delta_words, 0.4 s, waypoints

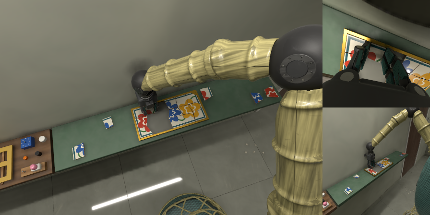R -88 823 374, 0 100 0, 93 0 37, 43. Base. Camera 856, -3 91 41, 100 4 0

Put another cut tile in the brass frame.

R right 9 up 11 away 3 open 15 B500500500
